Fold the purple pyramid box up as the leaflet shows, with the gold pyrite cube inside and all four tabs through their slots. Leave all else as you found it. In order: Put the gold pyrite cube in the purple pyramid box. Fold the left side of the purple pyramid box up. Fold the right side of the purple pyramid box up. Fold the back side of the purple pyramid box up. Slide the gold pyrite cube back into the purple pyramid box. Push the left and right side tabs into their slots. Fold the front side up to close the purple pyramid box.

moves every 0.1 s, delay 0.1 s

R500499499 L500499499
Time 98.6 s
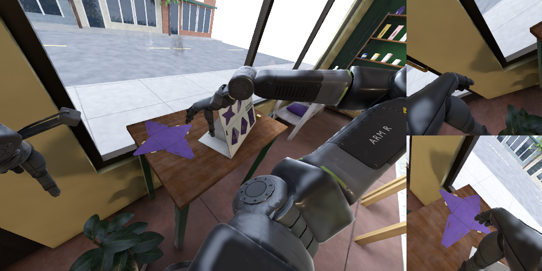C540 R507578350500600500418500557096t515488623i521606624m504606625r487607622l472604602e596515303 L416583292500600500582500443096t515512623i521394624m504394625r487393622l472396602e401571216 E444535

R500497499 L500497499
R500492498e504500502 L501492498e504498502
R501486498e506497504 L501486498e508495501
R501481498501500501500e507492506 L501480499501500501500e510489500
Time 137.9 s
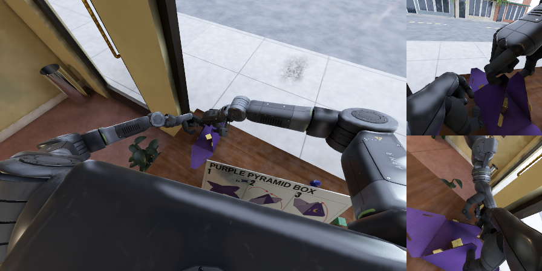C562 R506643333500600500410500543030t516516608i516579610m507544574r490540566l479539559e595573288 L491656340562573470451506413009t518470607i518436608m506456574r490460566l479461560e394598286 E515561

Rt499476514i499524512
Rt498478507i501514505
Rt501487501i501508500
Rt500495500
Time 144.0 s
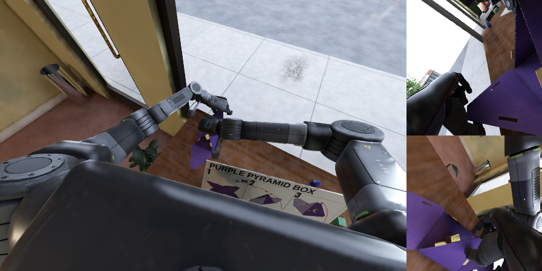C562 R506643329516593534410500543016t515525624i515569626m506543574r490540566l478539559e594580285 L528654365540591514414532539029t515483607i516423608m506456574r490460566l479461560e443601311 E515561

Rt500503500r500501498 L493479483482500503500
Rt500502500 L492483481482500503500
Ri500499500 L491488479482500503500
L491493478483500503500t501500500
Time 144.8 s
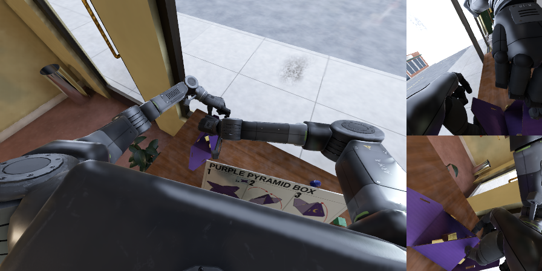C562 R506643329516593534410500544014t515527625i515568625m506543572r491541564l479539558e594580285 L521644348533588467411541519030t516484607i516423608m506456574r490460566l479461560e438599312 E515561

Rm500500501 L496504488487500503500
Ri500498500 L498502493
Rt500497500i500501500m500500502r500499502l500500501
hold
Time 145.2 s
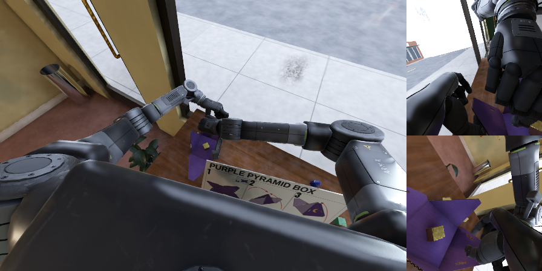C562 R506643329516593534410500544012t515528625i515567626m506543572r491541565l479539558e594580285 L519645342530582452409540511029t516483607i516423608m506456574r490460566l479461560e439600311 E515561

Rl500500501
hold
Lt499501500
R499499494498496500500
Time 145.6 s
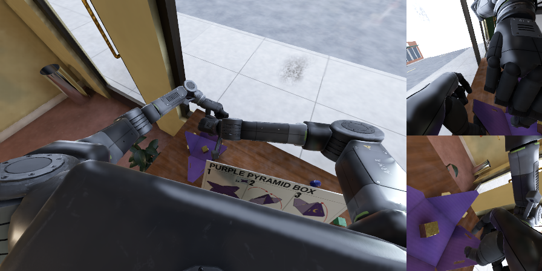C562 R506643329516593534410500544016t515525625i515569626m506543574r491540566l479539559e594580285 L519645342530583452409540512029t516483607i516423608m506456574r490460566l479461560e438600311 E515561

R496500486495490501500e503486505
R495500481492486502500
R494501480490484503500 Lt501500500
R494503480490484503500
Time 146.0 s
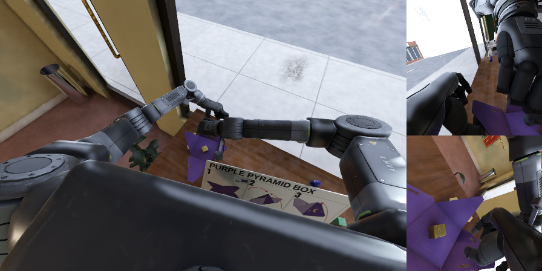C562 R504644325511595529405501532016t515525625i515569626m506543574r491540566l479539559e595575287 L519645342530583452409540512029t515484607i516423608m506456574r490460566l479461560e438600311 E515561

R493504479490484502500
R493505478491483502500
R493506479494483501500 Lt500499500
R493508477497482501500
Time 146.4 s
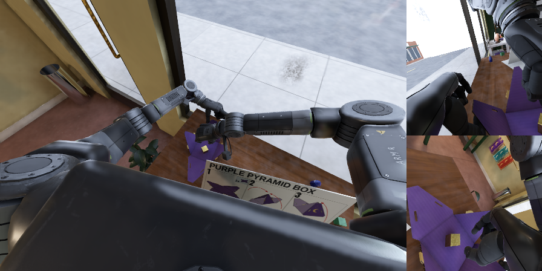C562 R501646315502599517400501508016t515525625i515569626m506543574r491540566l479539559e593567290 L519645343530583452409540512029t516484607i516423608m506456574r490460566l479461560e438600311 E515561

R492511476499481500500
R492514476500481500500
R493516478500481500500
R494519482500482500500e494526495
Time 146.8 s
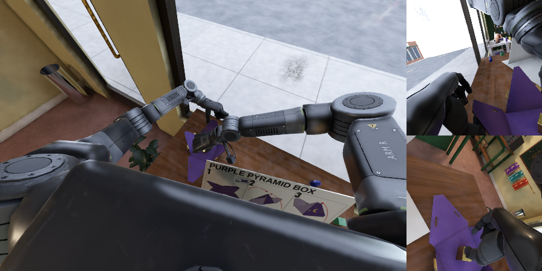C562 R497651306498599514402501480016t515525625i515569626m506543574r491540566l479539559e589566293 L519645342530583452409540512029t516483607i516423608m506456574r490460566l479461560e438600311 E515561

R496523486501481500500e494533492
R498521491501485501500e495526493 Lt501500499
R499514496501493501500
R500508498
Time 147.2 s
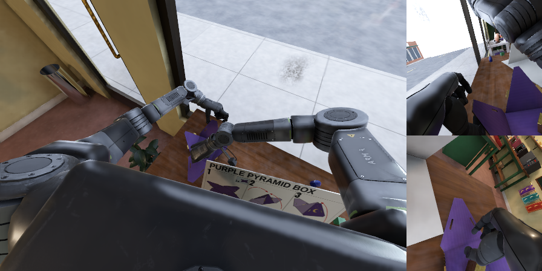C562 R495660300494599514410500456016t515525625i515569626m506543574r491540566l479539559e586577291 L519645342530583452409540512029t516483607i516423608m506456574r490460566l479461560e438600311 E515561

R501504499 Lt500501500
R501503499
hold
Lt500501500
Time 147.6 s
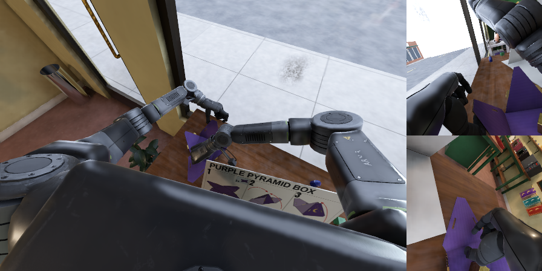C562 R495662300493599514411500455016t515524625i515568625m506543574r491540566l479539559e585578291 L519645343530583452409540512029t516483607i516423608m506456574r490460566l479461560e438600311 E515561

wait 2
R502502502t500501499
R504501505
R506501510 L500499498499499500500
R507501514 L500500496
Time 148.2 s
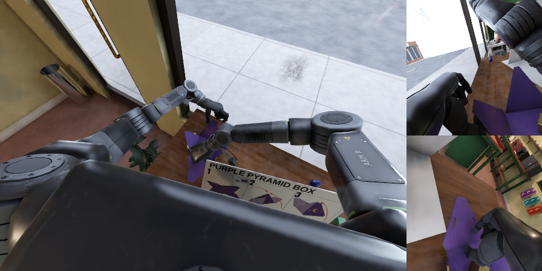C562 R496662301493599514411500455016t515525624i515569626m506543574r491540566l479539559e586579291 L519645343530583452409540512029t516484607i516423608m506456574r490460566l479461560e439600311 E515561

R508501516t500499501 L499501495499499500500
R509501518 L499501493498498500500
R509501518i499498500 L499502492497498500500
R508501516 L498502491497498499500
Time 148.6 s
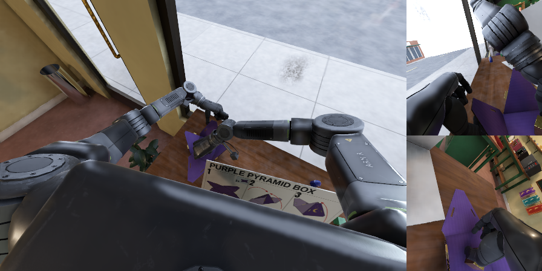C562 R498662307493599514411500455017t515525624i515570626m506543574r491540566l479539559e586580290 L518646341531582451409540509029t516484607i516423608m506456574r490460566l479461560e437601310 E515561

R507501512i500497499 L498502491497497499500
R505501508i500496499e499498501 L498503491497497500500e491503495
R503501505 L499502492498498500500
L500501494498498499500
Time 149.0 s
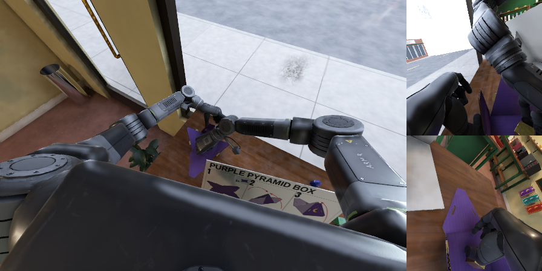C562 R500662312493599514411500455013t516527624i515569625m506543574r491540566l479539559e586580289 L518647337533579449409541504029t516484607i516423608m506456574r490460566l479461560e434604308 E515561

Rt498496500i500501500 L500501495
hold
Rt497495500 L500499498
R501501500
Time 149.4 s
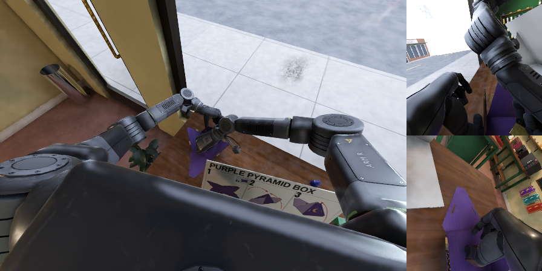C562 R501662313493599514411500455014t516526624i515568625m506543574r491540566l479539559e586580290 L517648336535578448409542502029t516484607i516423608m506456574r490460566l479461560e432605306 E515561

Rt498497501
Ri500501501
R501501499502500499500
R501501499507500497500 L501499496500501500500
